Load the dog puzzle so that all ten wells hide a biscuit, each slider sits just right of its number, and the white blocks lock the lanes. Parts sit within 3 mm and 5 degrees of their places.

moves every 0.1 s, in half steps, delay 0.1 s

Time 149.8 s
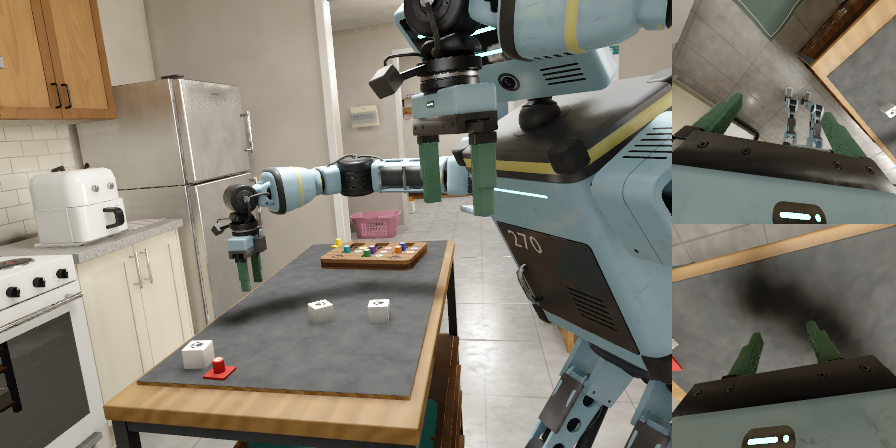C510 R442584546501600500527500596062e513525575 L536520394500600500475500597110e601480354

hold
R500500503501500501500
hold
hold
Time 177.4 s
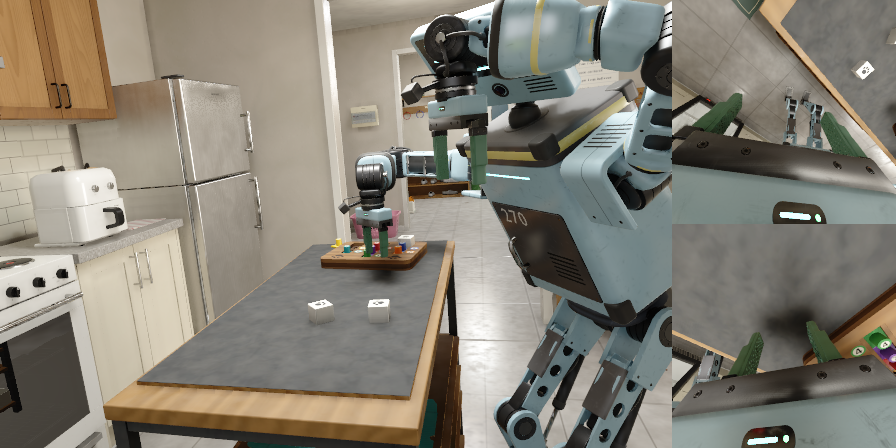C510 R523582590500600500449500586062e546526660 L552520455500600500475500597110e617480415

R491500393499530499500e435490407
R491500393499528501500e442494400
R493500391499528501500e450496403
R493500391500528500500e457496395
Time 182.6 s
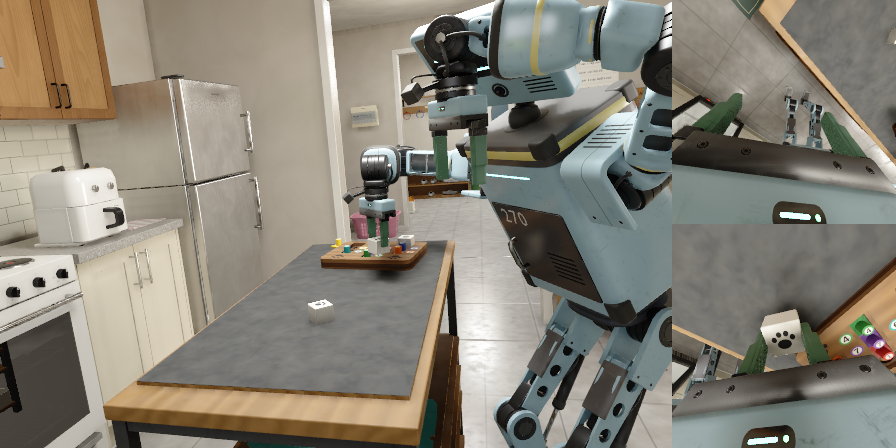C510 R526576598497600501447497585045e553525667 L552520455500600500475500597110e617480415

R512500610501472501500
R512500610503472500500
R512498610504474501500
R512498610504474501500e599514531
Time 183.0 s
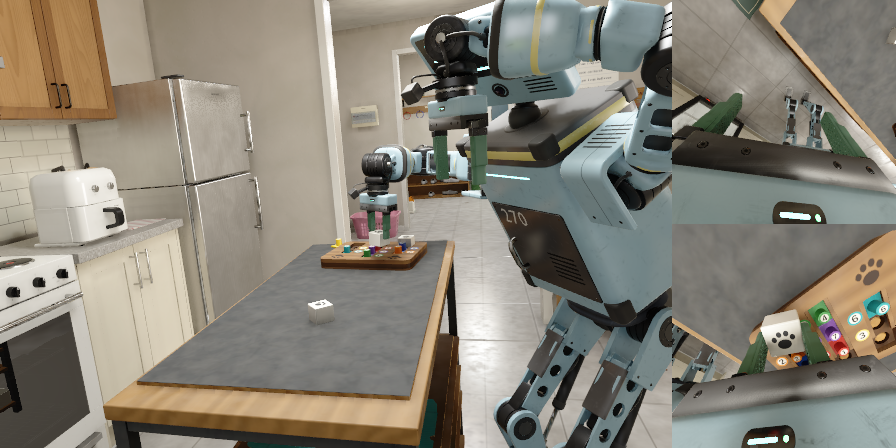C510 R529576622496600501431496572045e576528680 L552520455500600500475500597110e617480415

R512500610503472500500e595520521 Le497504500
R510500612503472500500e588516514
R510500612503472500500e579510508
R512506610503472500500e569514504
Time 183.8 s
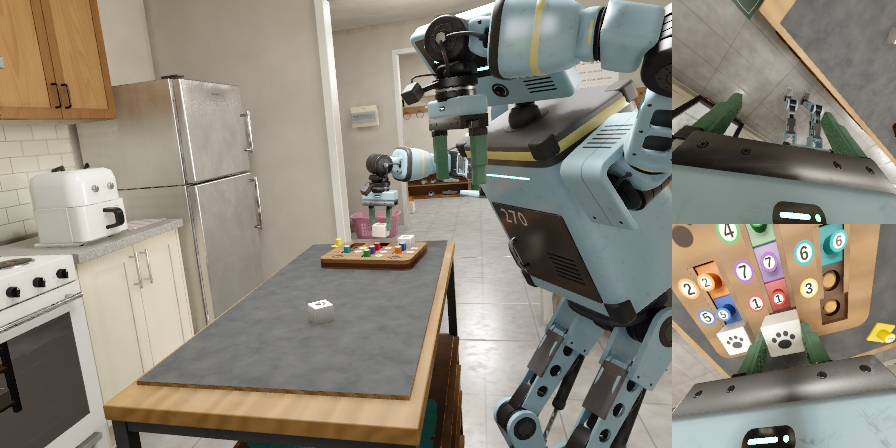C510 R533581665494600502410494543045e609533685 L552520455500600500475500597110e616481415

R500526503
hold
R500502500
hold
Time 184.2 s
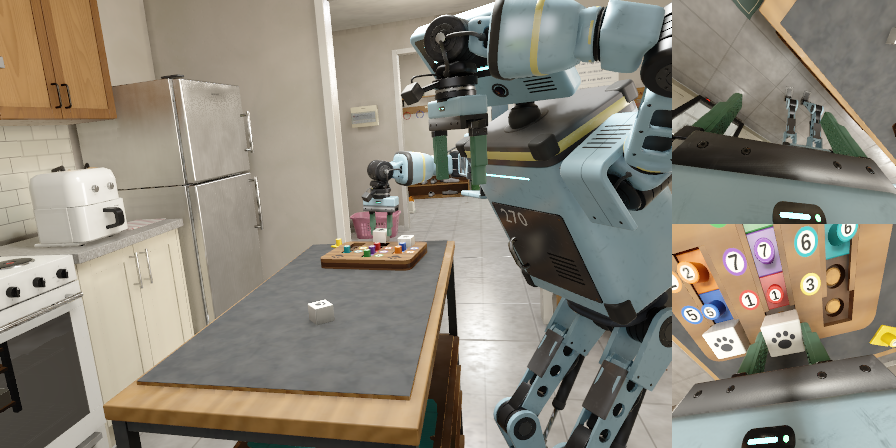C510 R533585666494600502409493541045e611533685 L552520455500600500475500597110e616480415

hold
R499506499
R499512499
R499512499
R500510500
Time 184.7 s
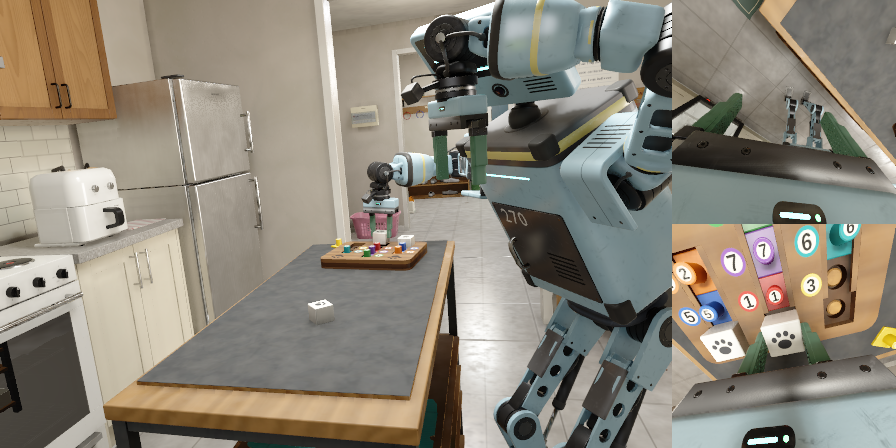C510 R533587666494600502409493542045e611533685 L552520455500600500475500597110e616480415

R503508500
R503506500
R501508499497500497500
R499512499496500493500
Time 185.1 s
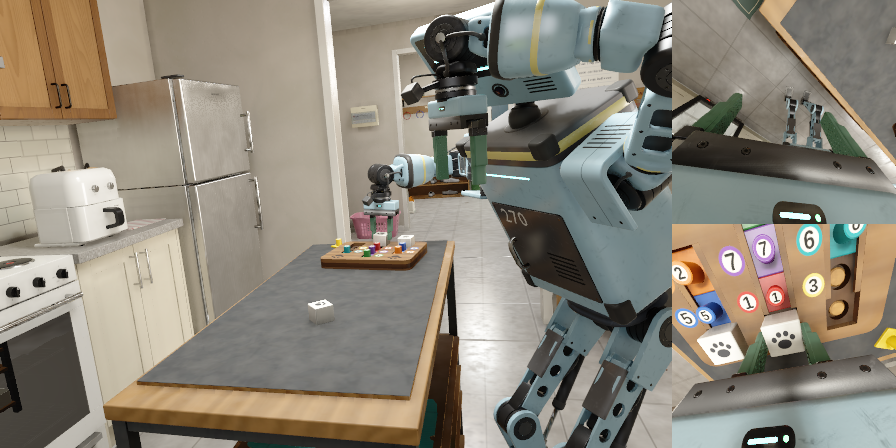C510 R533588666494600502409493542045e611532685 L552520455500600500475500597110e616480415

R497514500497500492500
R499512501497500492500
R499506501e489506500
R500502500
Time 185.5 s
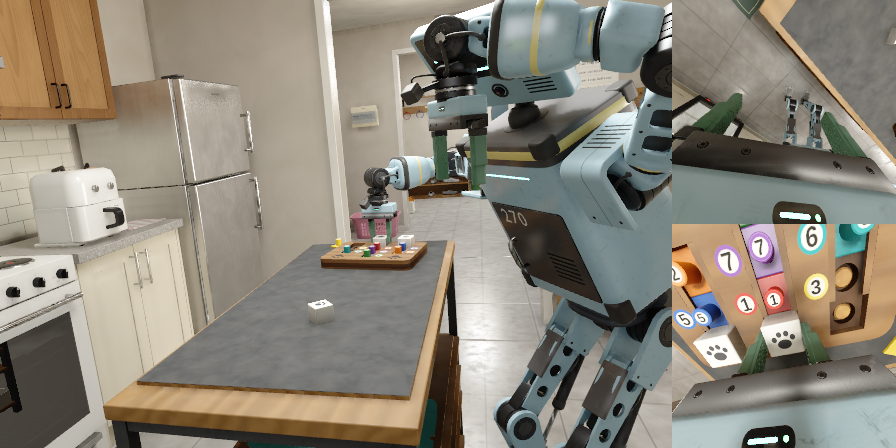C510 R533591666500600499409500542045e608532685 L552520455500600500475500597110e616480415

hold
hold
R500502500500500500511
hold
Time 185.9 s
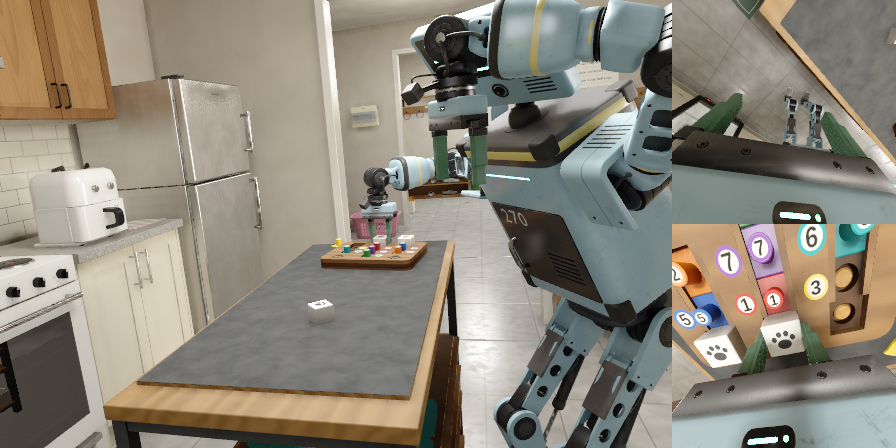C510 R533591666500600499409500542045e608533685 L552520455500600500475500597110e616481415

hold
hold
R500492500
R500480500
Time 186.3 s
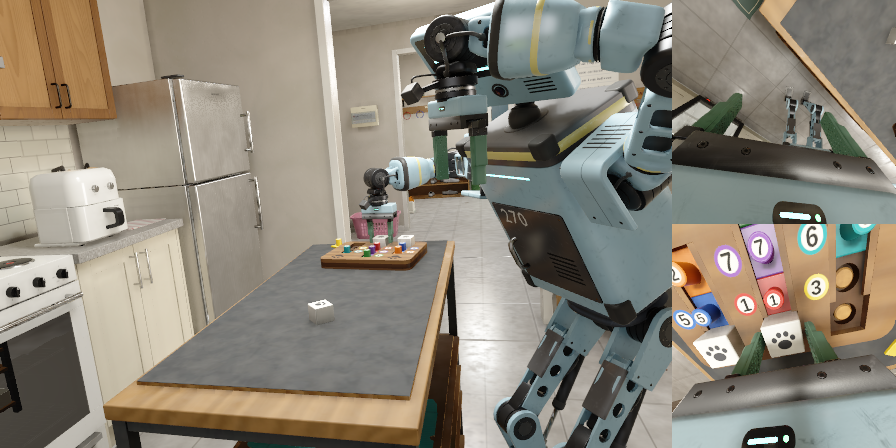C510 R533591666500600499409500542056e608533685 L552520455500600500475500597110e616481415

R500472500
R500468500
R493468510500494500500
R479472524500484500500
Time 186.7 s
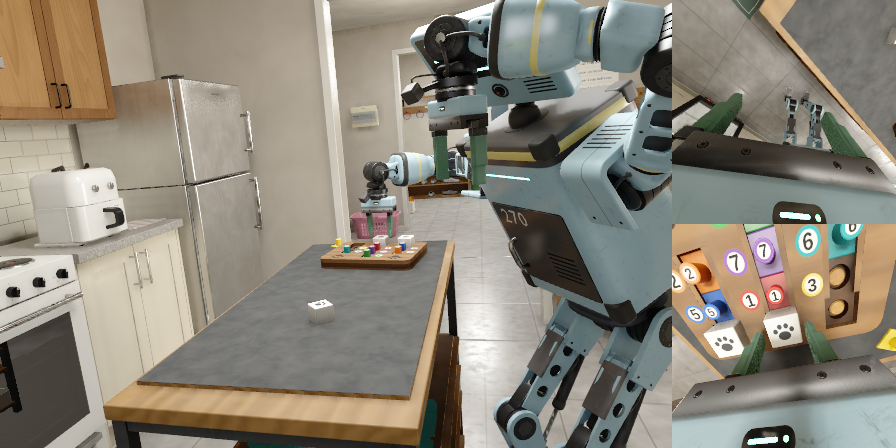C510 R533586666500600499409500542056e608532685 L552520455500600500475500597110e616481415

R463478543500470500500
R448486561500458500500e455498500
R439494572501452499484e446498497
R437498575503450500500e442494496
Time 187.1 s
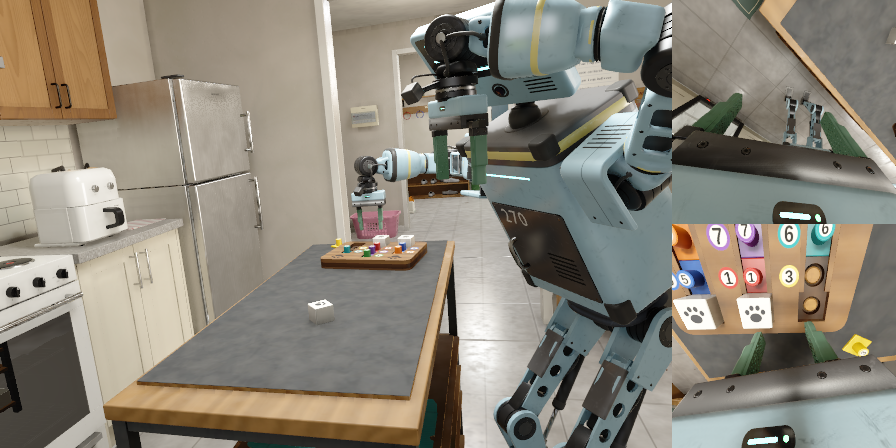C510 R524581676500600499402500518056e602532685 L552520455500600500475500597110e616480415

R437500575501450501500
R437500575501450501500
R437502575503450500500
R435506577503450500500
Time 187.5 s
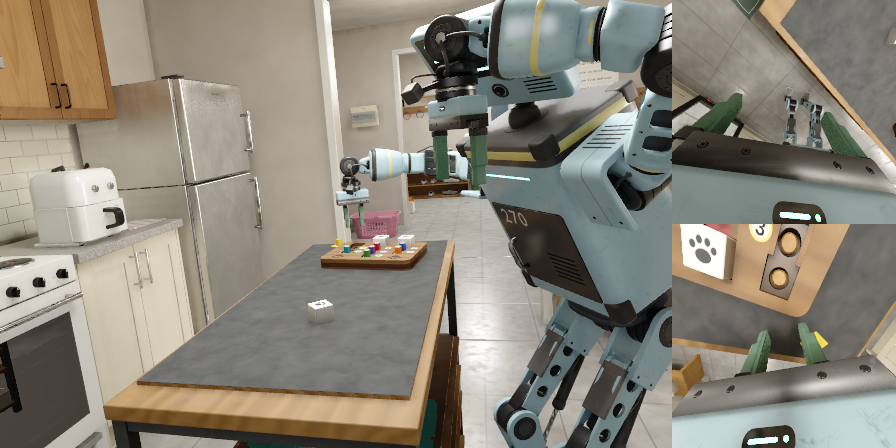C510 R511581692500600499402500481040e589530684 L552520455500600500475500597110e616481415

R439512572503450500500
R448520564501448501500
R461528548501454501500
R476532530503464500500
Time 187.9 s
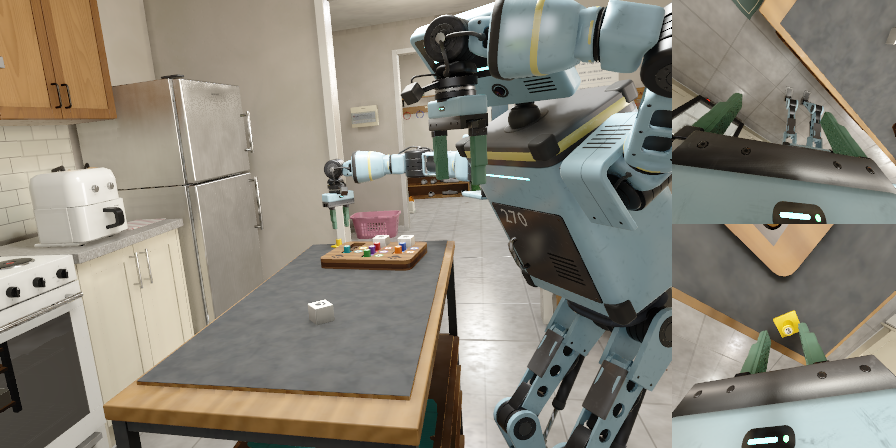C510 R499584707500600499416499446040e571528678 L552520455500600500475500597110e616481415

R489526514503476500500
hold
R500504503
hold
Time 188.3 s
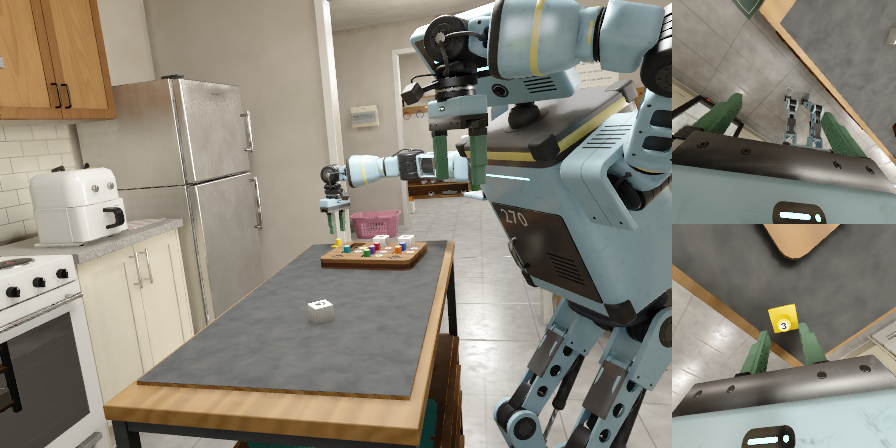C510 R496588709500600500424500435040e565529675 L552520455500600500475500597110e616481415

hold
R497512500
R499526501
R500540500499502499500
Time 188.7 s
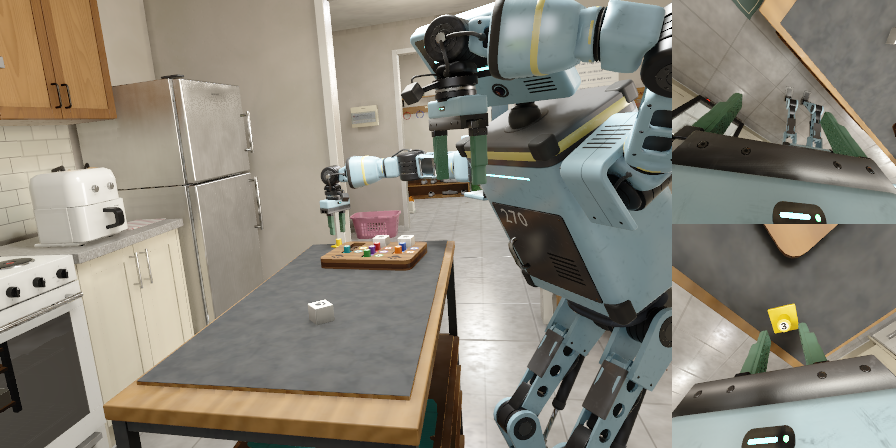C510 R496590710500600500424500435040e565530675 L552520455500600500475500597110e616481415

R500544500
R500534500500500500500
R500518500500500500474
R500508500500500500500
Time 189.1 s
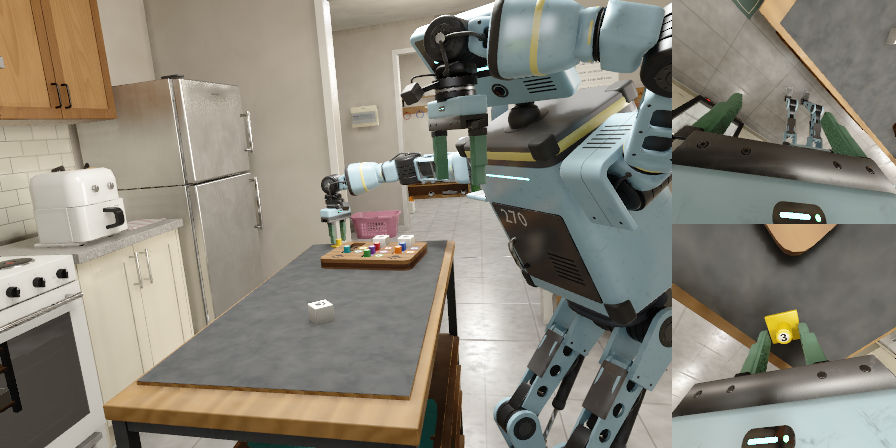C510 R496597710500600500424500435040e563532674 L552520455500600500475500597110e616481415

hold
hold
R500498500
R500480500
R500460500
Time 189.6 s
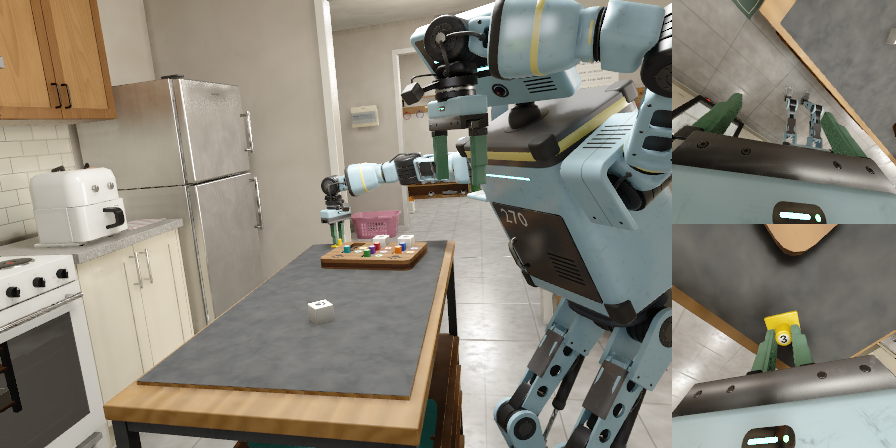C510 R496598710500600500424500435021e563532673 L552520455500600500475500597110e616481415

R500450500
R501450499500502500500
R508462486501514501500
R514474469501528501500
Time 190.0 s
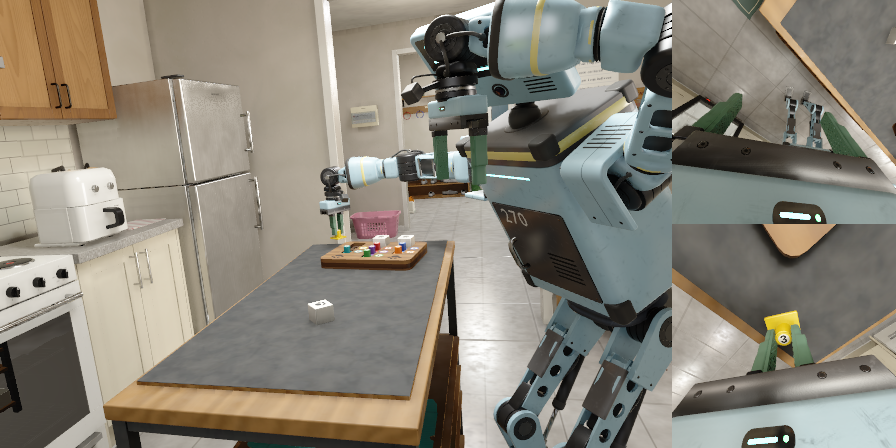C510 R496590710500600500424500435021e564530674 L552520455500600500475500597110e616481415

R524484450500542503500
R531490438499554504500
R535496431499558504500
R534498429499558504500
